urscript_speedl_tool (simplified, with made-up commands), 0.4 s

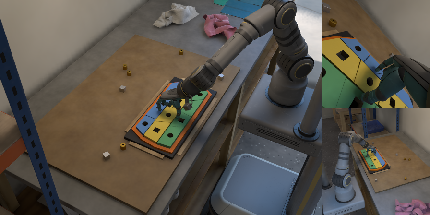R 34 899 924, -1 100 1, -87 -1 49, 40, tips 12 3 104, 13 75 105, 5 37 58. Base. Camera 1798, 1 69 73, 100 -1 0

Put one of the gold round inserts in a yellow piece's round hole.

speedl(in_tool([-0.047, 0.078, -0.032, 0.02, 0.01, -0.07]), a=5)
rq_move(195)
set_thumb([0.000, 0.034, 0.000])
set_index([0.000, -0.031, 0.000])
set_middle([0.000, -0.001, 0.004])
set_base([0.000, 0.000, 0.000])
